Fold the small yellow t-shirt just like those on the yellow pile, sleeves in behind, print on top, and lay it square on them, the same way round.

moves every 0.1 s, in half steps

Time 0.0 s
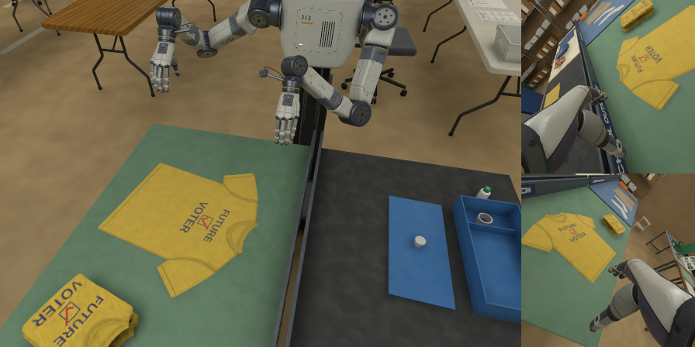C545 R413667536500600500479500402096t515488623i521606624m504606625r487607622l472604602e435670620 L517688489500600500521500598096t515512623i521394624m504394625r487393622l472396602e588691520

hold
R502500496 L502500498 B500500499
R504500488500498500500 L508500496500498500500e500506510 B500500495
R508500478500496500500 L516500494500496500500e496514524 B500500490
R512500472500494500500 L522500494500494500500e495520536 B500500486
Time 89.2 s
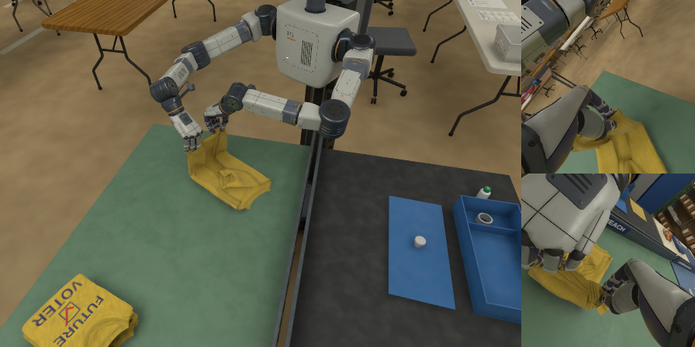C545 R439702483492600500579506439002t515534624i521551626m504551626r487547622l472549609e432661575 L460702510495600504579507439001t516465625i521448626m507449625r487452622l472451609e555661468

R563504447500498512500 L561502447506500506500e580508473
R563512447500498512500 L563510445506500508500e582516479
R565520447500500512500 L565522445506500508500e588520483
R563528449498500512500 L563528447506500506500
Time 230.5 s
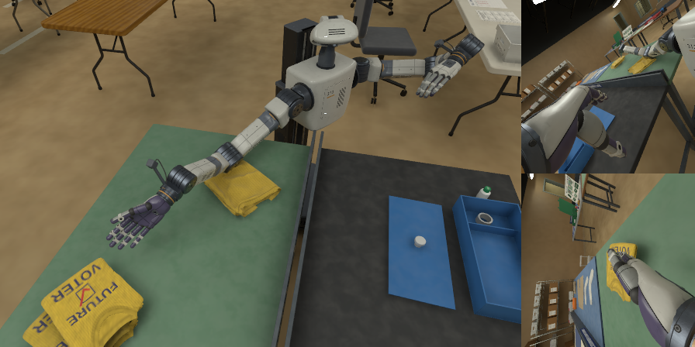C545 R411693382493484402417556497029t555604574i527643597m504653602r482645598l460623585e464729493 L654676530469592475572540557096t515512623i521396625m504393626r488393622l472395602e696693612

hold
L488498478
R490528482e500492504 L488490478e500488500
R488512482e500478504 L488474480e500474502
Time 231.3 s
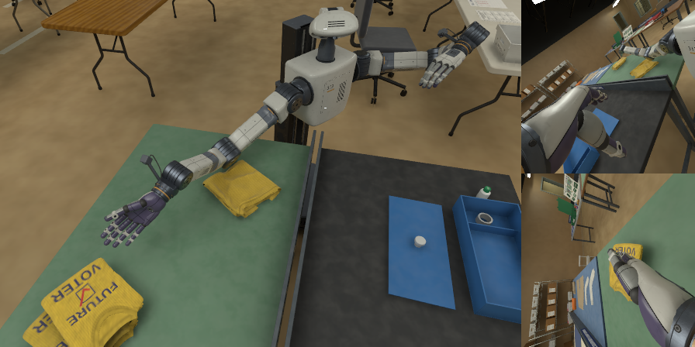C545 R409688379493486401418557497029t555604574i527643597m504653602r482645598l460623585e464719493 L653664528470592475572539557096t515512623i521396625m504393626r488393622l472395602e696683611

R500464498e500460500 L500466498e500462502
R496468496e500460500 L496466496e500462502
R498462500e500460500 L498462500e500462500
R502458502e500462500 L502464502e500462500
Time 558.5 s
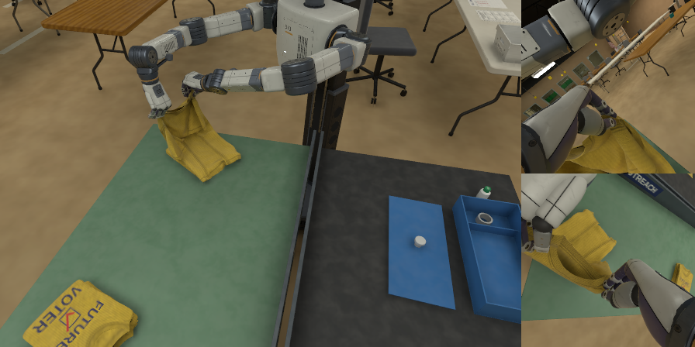C545 R401685512458588523569547444000t515543624i522554627m504541622r487547622l473549610e431641587 L429686548463588530568547445000t515461625i523449626m508448626r488453622l472451609e527628476

R482494508 L484494508
R480494510 L480494512
R478494512 L478494514
R476494514 L474494514
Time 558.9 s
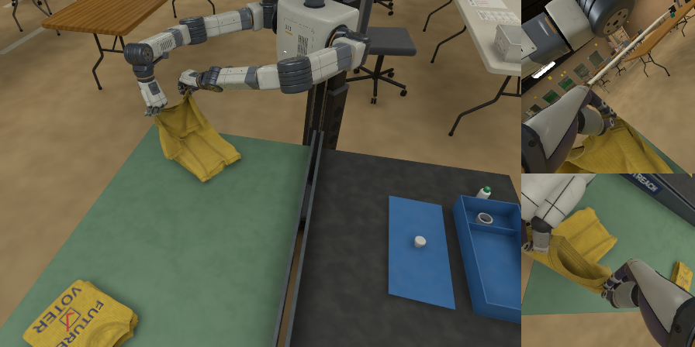C545 R397684514458588523569547444000t515543624i522554627m504541622r487547622l473549610e431640587 L425685550463588530568547444000t515461625i523449626m508448626r488453622l472451609e524628479

R472494516 L474494514
R470494516 L472496514
R470496516 L470496516
R470500516 L470498518
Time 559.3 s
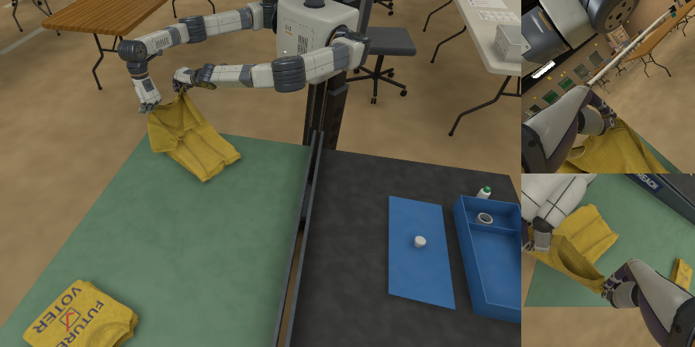C545 R392683517458588523569547444000t515543624i522554627m504541622r487547622l473549610e430639587 L420684553463588530568547445000t515461625i523449626m508448626r488453622l472451609e520629483

R470500516 L470500518
R470500516 L470500516
R474500516 L472500514
R476500514 L474500514
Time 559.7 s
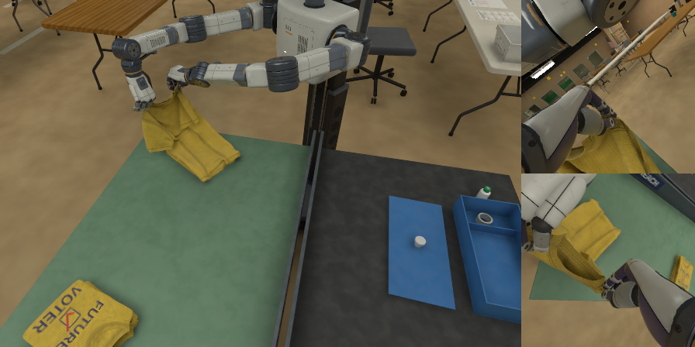C545 R386684521458588523569547444000t515543624i522554627m504541622r487547622l473549610e430638587 L413684556463588530568547444000t515461625i523449626m508448626r488453622l472451609e515632487

R476500514 L476500514
R478500512 L480500514
R482502510 L482500510
R484500508 L484500508
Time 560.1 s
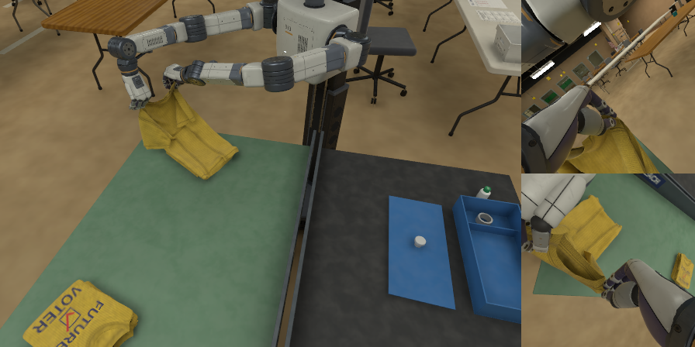C545 R382684523458588523569547444000t515543624i522554627m504541622r487547622l473549610e431638586 L409684559463588530568547444000t515461625i523449626m508448626r488453622l472451609e512634491

R486500508 L486500506e490512512
R488500506 L490502508e492512510
R490502506 L490502506e494514508
R492500504 L492500504e494514506
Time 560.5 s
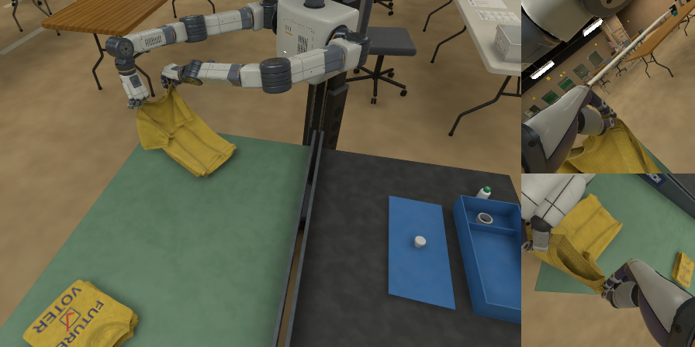C545 R379684525458588523569547444000t515543624i522554627m504541622r487547622l473549610e431637585 L407684560463588530568547444000t515461625i523449626m508448626r488453622l472451609e510637493

R496500504 L494500502e498508504
Le498502502
hold
R500500500
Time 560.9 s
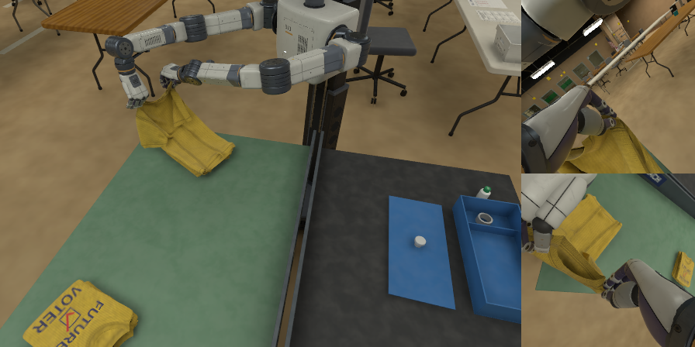C545 R379684525458588523569547444000t515543624i522554627m504541622r487547622l473549610e431637585 L406684560463588530568547445000t515461625i523449626m508448626r488453622l472451609e510638494

hold
hold
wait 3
R500496500 L500498500
R500494500 L500496500e500502498
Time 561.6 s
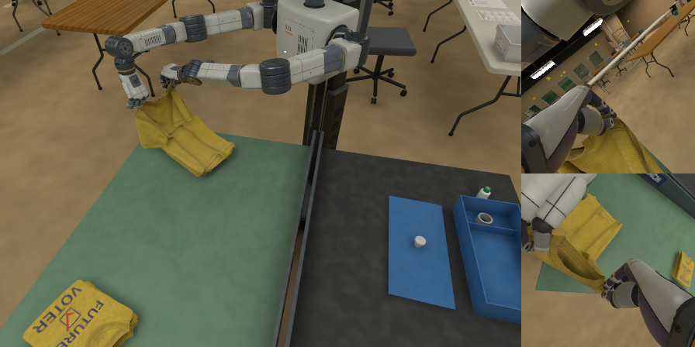C545 R379684525458588523569547444000t515543624i522554627m504541622r487547622l473549610e431637585 L406684560463588530568547445000t515461625i523449626m508448626r488453622l472451609e510638494

R500492500e500498498 L502494500e502504498
R500492500e500492498 L502494500500500498500e500506496
R500492500 L500492500e500502498
R500492500 L500492500e500504498
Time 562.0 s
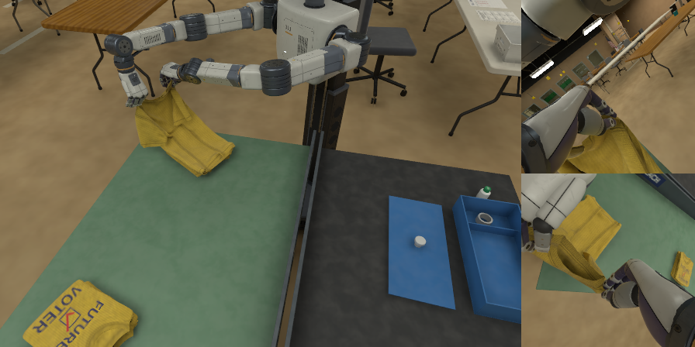C545 R379682525458588523569547444000t515543624i522554627m504541622r487547622l473549610e432636585 L406683560464588530569547445000t515461625i523449626m508448626r488453622l472451609e510639494

R500492500 L500492500e500502500
R500490500e500496498 L500492500e502504498
R500490500e500490500 L500492500e504506496
R500494500 L502494500e504506496
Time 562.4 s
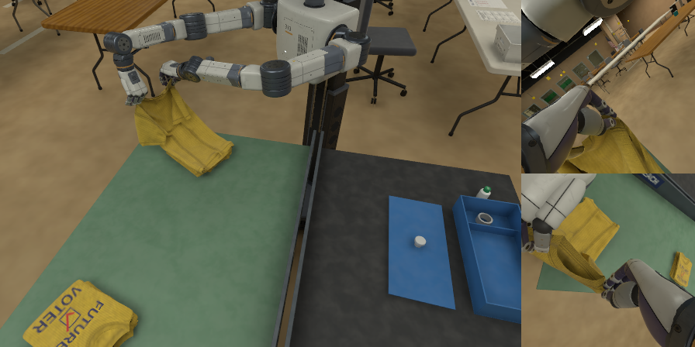C545 R379680525458588523569547444000t515543624i522554627m504541622r487547622l473549610e432635585 L406681561464588530569547445000t515461625i523449626m508448626r488453622l472451609e511639493

R502496500 L504498498e502506496
R508496496 L506496494e506500492
R514496492 L514496492e512498484
R520496490 L524496490e514488478
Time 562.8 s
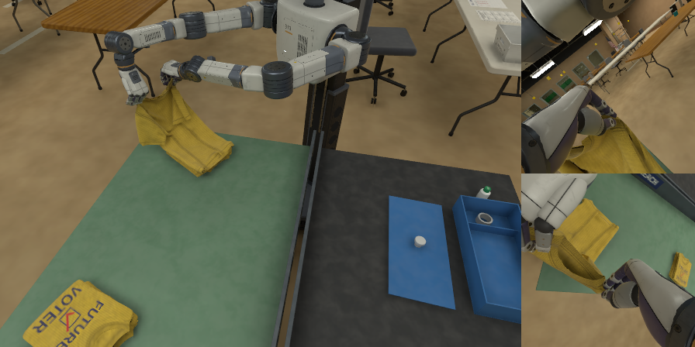C545 R380680524458588523569547444000t515543624i522554627m504541622r487547622l473549610e431634586 L409681560464588530569547445000t515461625i523449626m508448626r488453622l472451609e512640491

R530498486 L532498488
R536496483 L534494481
R540498483 L540498481
R540498485 L542500481
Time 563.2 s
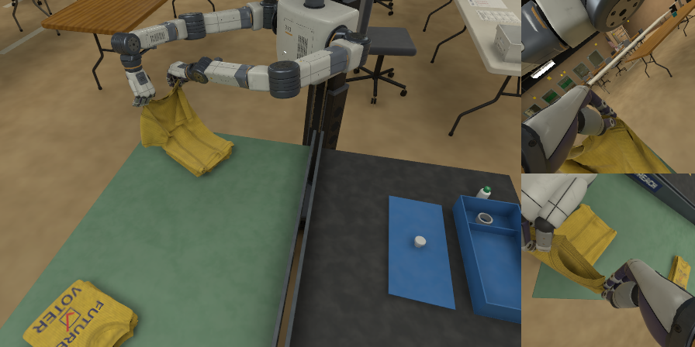C545 R387679521458588523569547444000t515543624i522554627m504541622r487547622l473549610e430636588 L415680556464588530569547445000t515461625i523449626m508448626r488453622l472451609e517636485

R542500487 L542502483
R542502489 L538502483
R542504489502502498500 L540504483
R542506491 L542506483
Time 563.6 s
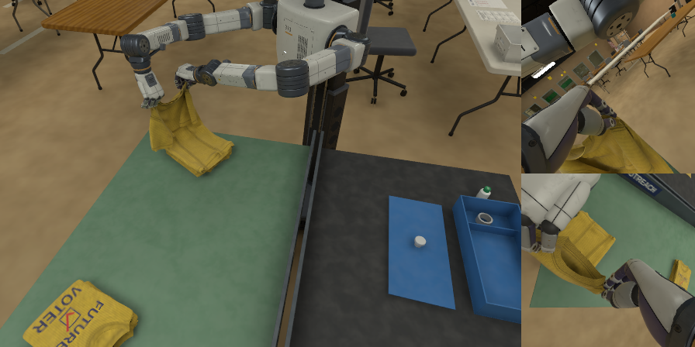C545 R395679519458588523568547444000t515543624i522554627m504541622r487547622l473549610e429638591 L423680553463588530569547445000t515461625i523449626m508448626r488453622l472451609e522631480

R544506489502502498500 L542508483
R540506491502502498500 L536508485
R534506493502502496500 L528506490
R528504496 L520506494
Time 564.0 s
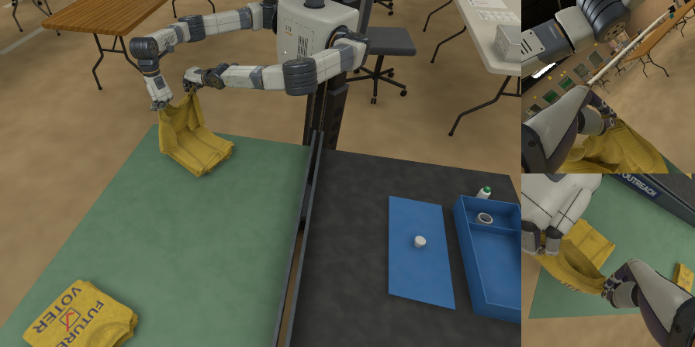C545 R403680517460588525568547444000t515543624i522554627m504541622r487547622l473549610e429640591 L431682550464588530569547445000t515461625i523449626m508448626r488453622l472451609e527628476

R522502498502502498500 L512504496
R520500502502500498500 L508504498
R518500506502502498500e496496506 L506502500
R516500508502502498500 L504500500
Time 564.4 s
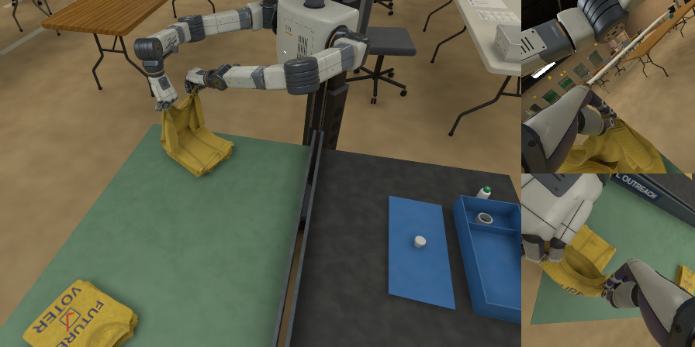C545 R408681517461588527569547444000t515543624i522554627m504541622r487547622l473549610e428640592 L432683549464588530569547445000t515461625i523449626m508448626r488453622l472451609e529626475

R512500510502502498500 L504500502
R512500512
R510500512502502498500 L502500500
R508500512 L502502500
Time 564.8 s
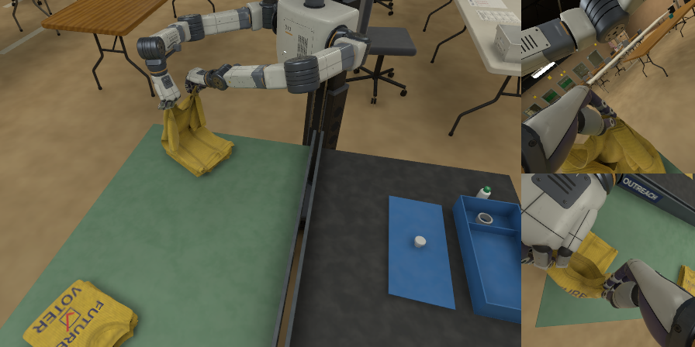C545 R411681520463588528568547444000t515543624i522554627m504541622r487547622l473549610e427640594 L433683549464588530569547444000t515461625i523449626m508448626r488453622l472451609e529625475

R506500510502500498500
R506500510
R504500510 L502500502
R504500510
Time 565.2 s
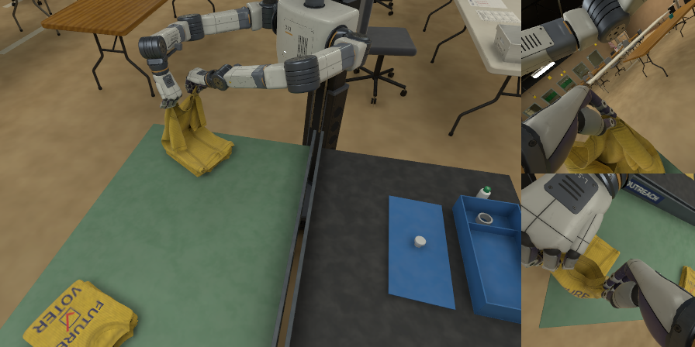C545 R412681522463588529569547445000t515543624i522554627m504541622r487547622l473549610e427641596 L433683549464588530569547445000t515461625i523449626m508448626r488453622l472451609e529625475

R504498508502502498500
R502500508
R502500504
hold
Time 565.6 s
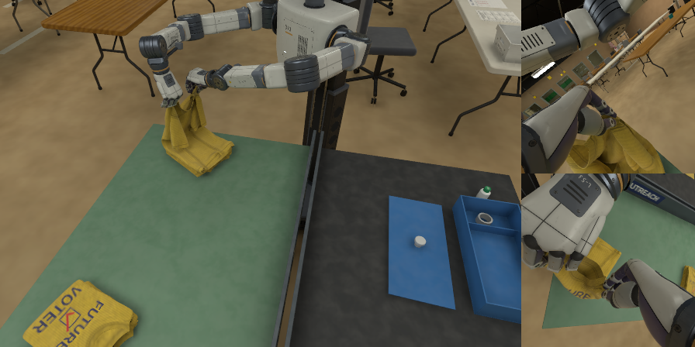C545 R412681523464588530569547444000t515543624i522554627m504541622r487547622l473549610e426641597 L433683550464588530569547445000t515461625i523449626m508448626r488453622l472451609e529625475

hold
hold
hold
hold
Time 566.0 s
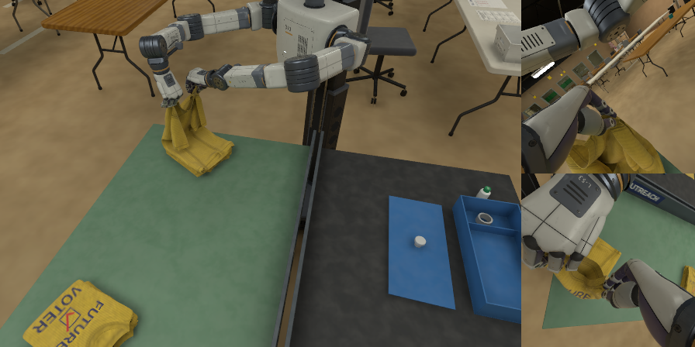C545 R412681523464588530569547444000t515543624i522554627m504541622r487547622l473549610e426641597 L433683550464588530569547444000t515461625i523449626m508448626r488453622l472451609e529625475

hold
hold
hold
hold
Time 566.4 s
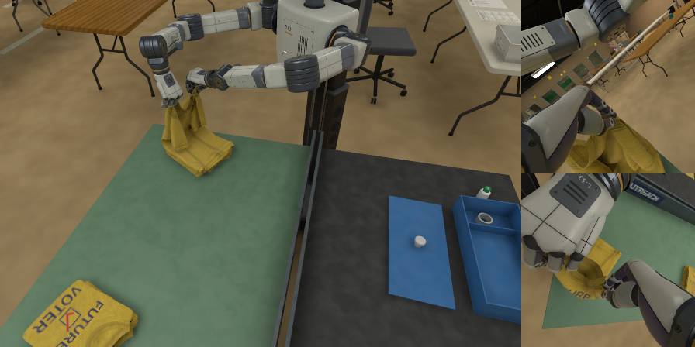C545 R412681523464588530569547444000t515543624i522554627m504541622r487547622l473549610e426641597 L433683550464588530569547444000t515461625i523449626m508448626r488453622l472451609e529625475

hold
hold
hold
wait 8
R500504500 L500504502
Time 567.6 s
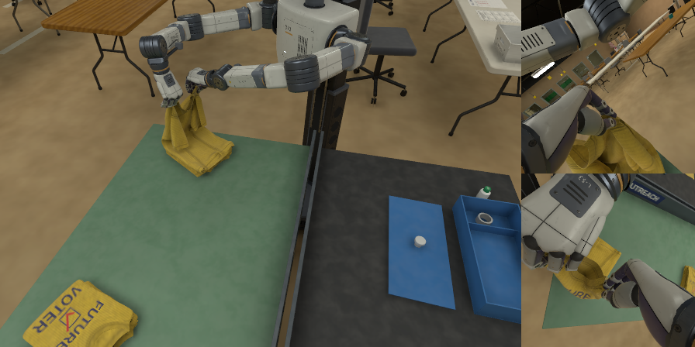C545 R412681523464588530569547444000t515543624i522554627m504541622r487547622l473549610e426641597 L433683550464588530569547445000t515461625i523449626m508448626r488453622l472451609e529625475

R500510500 L500508502
R500514500 L500510500
R500514500 L500512500
R500514500 L500514498
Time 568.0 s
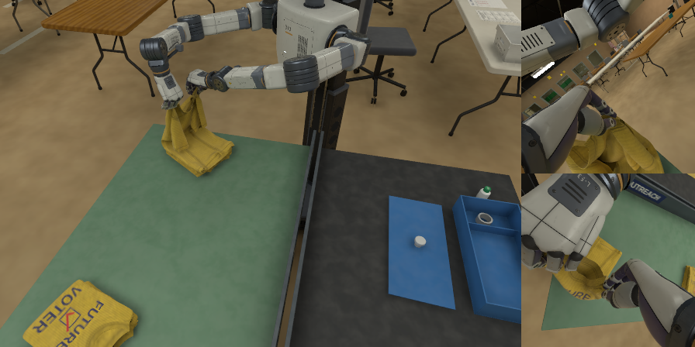C545 R412683523464588530569547444000t515543624i522554627m504541622r487547622l473549610e426642597 L433685550464588530569547444000t515461625i523449626m508448626r488453622l472451609e528625475

R502516500 L500514500
R502516498 L500514498
R502516498 L500514498
R504514496 L502512496
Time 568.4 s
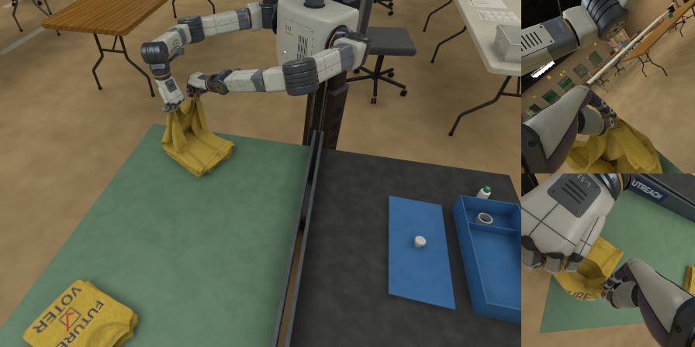C545 R413686523464588530569547444000t515543624i522554627m504541622r487547622l473549610e426644597 L433688550464588530569547444000t515461625i523449626m508448626r488453622l472451609e528628475

R508510494498500502500 L504508494
R514506488 L512506490
R520506482 L522506484
R526504474500498500500 L530506476
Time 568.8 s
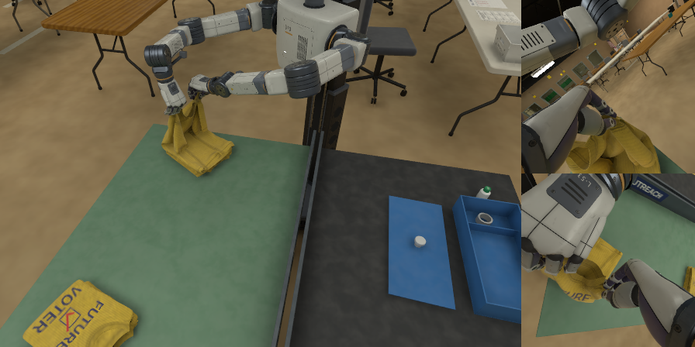C545 R415688521463588529568547444000t515543624i522554627m504541622r487547622l473549610e427645596 L436689548464588530569547444000t515461625i523449626m508448626r488453622l472451609e530629473

R530504468 L534506470
R527506466498498502500e510496474 L534506471
R525510466 L532508474500500502500
R522512468498498502500 L530512476502500502500e538524475
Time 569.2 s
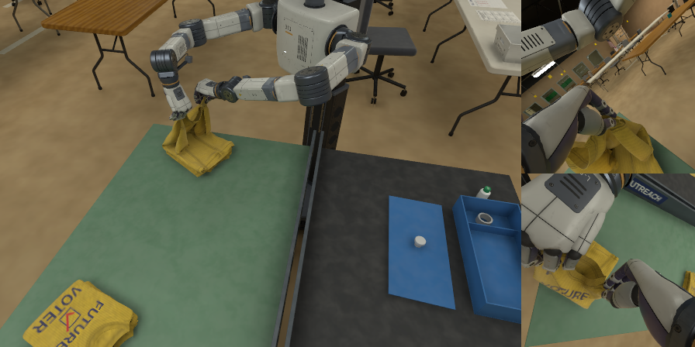C545 R421689514462588528569547445000t515543624i522554627m504541622r487547622l473549610e429645591 L442691542463588530569547445000t515461625i523449626m508448626r488453622l472451609e538631468

R519516466498498504500 L530516478502500502500e540538475
R517518466 L528518478502500502500e540544475
R517518466498500504500 L526520480502500502500e542550479
R516518470 L524518482502500502500e538546483
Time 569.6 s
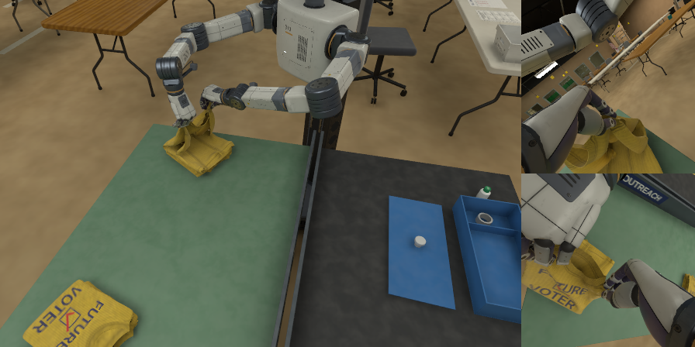C545 R424693507460587527568548445000t515543624i522554627m504541622r487547622l473549610e432646585 L448694537462587531568549445000t515461625i523449626m508448626r488453622l472451609e546639463

R514520474498498502500 L522520484502500502500e538546485
R514520478498498502500 L520520484502502502500e534544489
R512520478498498502500 L518520486502502502500e530546494
R512520480 L516520488502500502500e528542496
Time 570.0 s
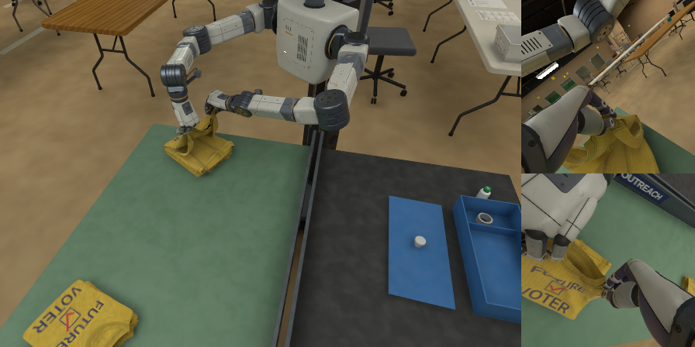C545 R427697502458587526568549445000t515543624i522554627m504541622r487547622l473549610e435647581 L452698534461586532567551446000t515461625i523449626m508448626r488453622l472451609e553648461

R510518484500498502500 L514520488
R508516486 L512516490502500502500
R506514488498500502500 L510514492
R506512490498500502500 L508512494
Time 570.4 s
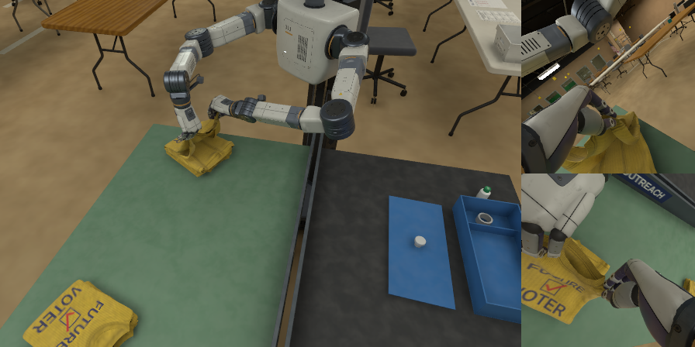C545 R429700499457587525568549445000t515543624i522554627m504541622r487547622l473549610e437649578 L455701532460585533566552446000t515461625i523449626m508448626r488453622l472451609e558656461

R506512492 L506512494
R504512492 L506512496500500502500
R502510492 L506510494
R502504496500500502500
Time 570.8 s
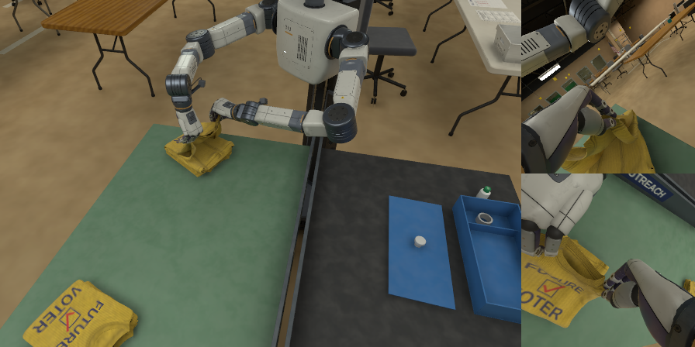C545 R430702497456587525567550445000t515543624i522554627m504541622r487547622l473549610e438650576 L456704531459585533566553446000t515461625i523449626m508448626r488453622l472451609e560659461

hold
R500500500
L500500502
hold
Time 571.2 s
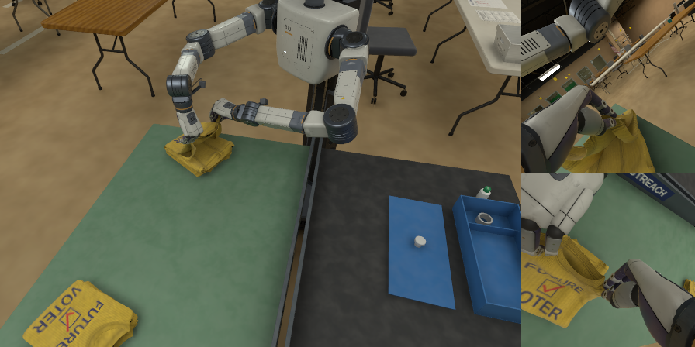C545 R430703497456586525567550445000t515543624i522554627m504541622r487547622l473549610e438650576 L456704531459585533566553446000t515461625i523449626m508448626r488453622l472451609e560660461

hold
hold
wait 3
R502502498 L502504498
R504506496 L504506496
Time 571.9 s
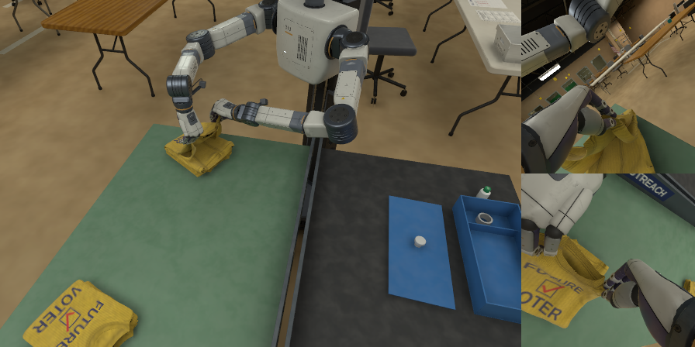C545 R430703497456586525567550445000t515543624i522554627m504541622r487547622l473549610e438650576 L456705530459585533566553446000t515461625i523449626m508448626r488453622l472451609e560660461

R506510496500498500500 L506510496502500500500
R508512494500498502500 L508510496502500502500
R508514492 L508512494
R508516492500500502500 L510516494502500502500
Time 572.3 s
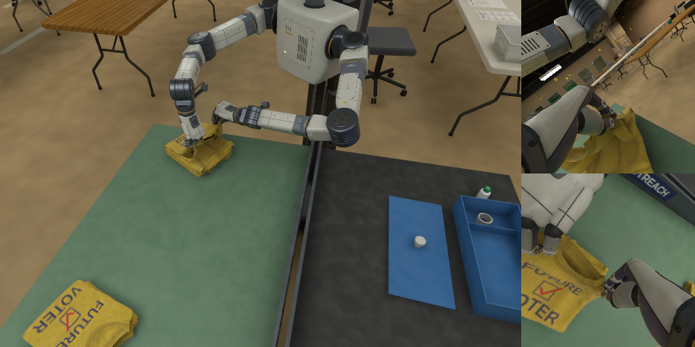C545 R431706495455586524567551446000t515543624i522554627m504541622r487547622l473549610e439651575 L458707529458584534565554447000t515461625i523449626m508448626r488453622l472451609e563664462

R508518492500500502500 L510518494502500502500
R510522490 L512522492502500502500
R512526490500498504500 L512522492502500504500
R512528490 L514528492
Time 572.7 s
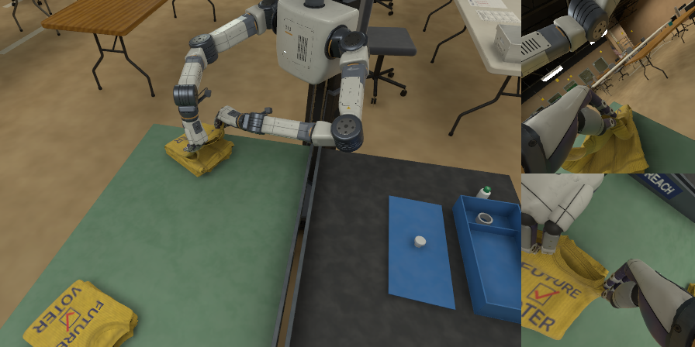C545 R433710493453585524566552446000t515543624i522554627m504541622r487547622l473549610e441653573 L460711528456583536564556448000t515461625i523449626m508448626r488453622l472451609e568671463

R512530490500498504500 L514528492502500504500
R510530488500498504500 L512530492504500504500
R510532488500498506500 L512532494504500504500
R510532490500498506500 L510532494504500504500
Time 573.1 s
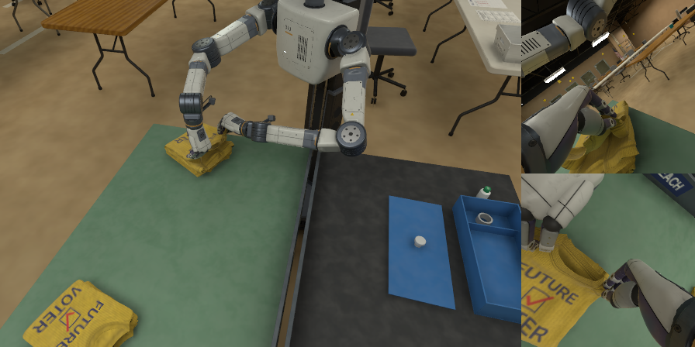C545 R435717491450583524565555447000t515543624i522554627m504541622r487547622l473549610e444656570 L463717527454581537563559449000t515461625i523449626m508448626r488453622l472451609e573680467

R510532494500498506500 L510532494502500504500
R508530494500498506500 L508530496502500504500
R506528494500498506500e510506490 L506526496502500504500
R504526494502498504500e512502490 L506524498504500504500
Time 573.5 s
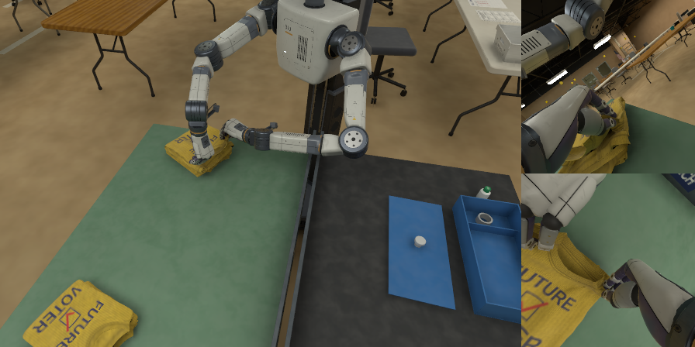C545 R437722490446581523564557448000t515543624i522554627m504541622r487547622l473549610e446658569 L464723526452579539561561450000t515461625i523449626m508448626r488453622l472451609e577687471

R504520496502498504500 L506522498
R504518496 L504520498502498502500
R502516498500500504500 L502514498
R502514498 L502514500502500502500
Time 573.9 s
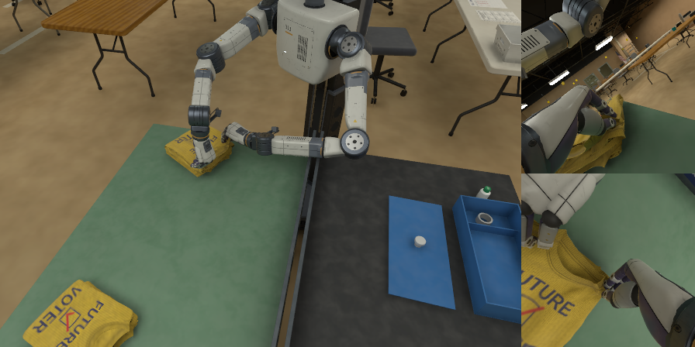C545 R437726489444579524563559449000t515544624i522554627m504541622r487547622l473549610e448659567 L465727525451578539560563451000t515461625i523449626m508448626r488453622l472451609e580691474

R502510498 L502510498
R502508498500500502500 L502510500e502506504
R500506500
hold
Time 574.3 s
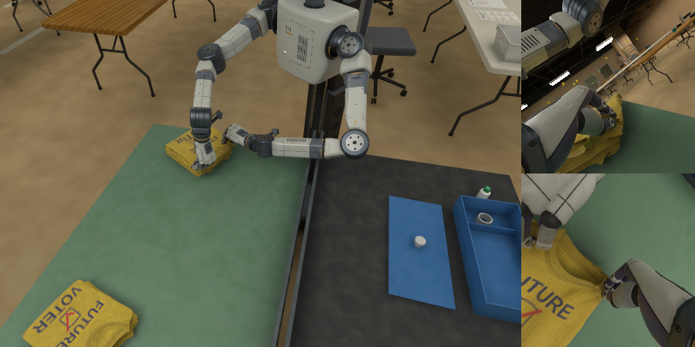C545 R437728489443579524562560449000t515544624i522554627m504541622r487547622l473549610e449660566 L465728525450577540560564452000t515461625i523449626m508448626r488453622l472451609e580693476

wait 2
Rt506538477r500501500 Lt506457475i495525487
Rt504527485i498480491m500502499r500505500l499505500 Lt504468484i497517492m497508495r499495500l499496501
R500498498t502504496i499499498m499514503r499513500l498514501 L502500498t501491495i498500498m496496498r499487500l499490501
Rt501487501i500508499m499518503r500514500l499519501 Lt500509499i499488500m498489499r500484500l499484501
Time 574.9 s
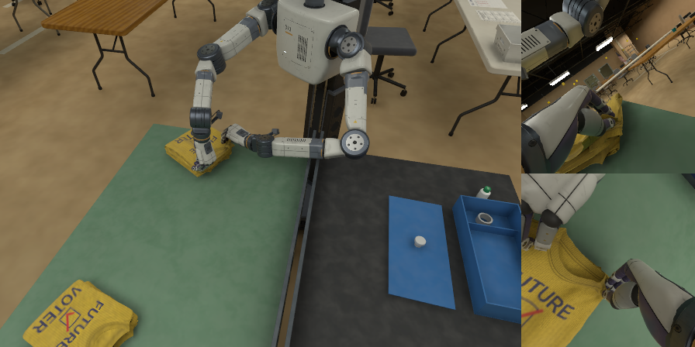C545 R437728489443579524562560449000t515544623i520558627m504546622r487555622l471557610e449660566 L465728525450577540560564452000t514460624i520445626m505445625r487445622l471445610e580693475

Rt501483501i502509498m499520503r501509500l500513500 Lt501512500i502488499m499487500r501490500l500487500
Rt500482502i501509498m500513501r501508500l501507499 Lt501514501i501488499m499489501r501492500l501494499
Rt500492501i500505500m501507501 Lt500507501i500495500m499496501r500496500l501496499
Rt500499500i500501500l501501499 Lt500502500i500499500
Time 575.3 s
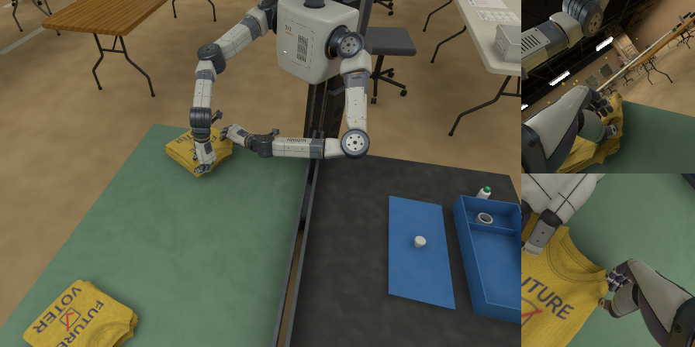C545 R437728489443579524562560449023t515527625i521566625m504563625r488565622l472567610e449660566 L465728525450577540560564452024t515472625i521433625m504434625r488435622l472435609e580693475

Ri500499501 Lt500499500i500502500
R502500500m500501500 L500498500m500501500
R502498500i500499500 L502496500
R502498500 L502496498
R502498498 L502496498
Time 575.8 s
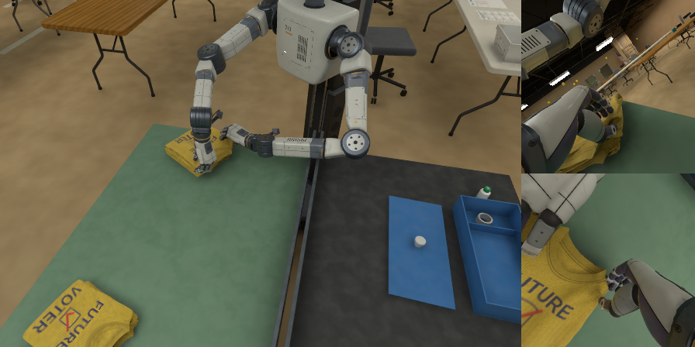C545 R438727489443579524562560449021t515529624i521565625m504565625r487565622l473567609e449660566 L466728525450577540560564452021t515471624i521435625m504435625r487435622l472433609e581693475

R502498498 L502498498
L502498498
hold
hold
